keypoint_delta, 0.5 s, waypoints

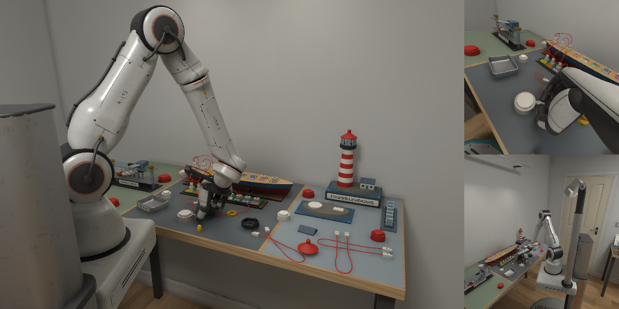R -131 536 1025, -37 93 0, -2 -1 100, 0, tips 25 52 154, 26 80 156, 9 62 98, -14 57 87, -30 57 78. Base. Camera 534, -1 29 96, 100 2 0

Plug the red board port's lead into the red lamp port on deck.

R500484500500500500500500500t500503499i501497499m500501492r499502494l499502494 B500500500
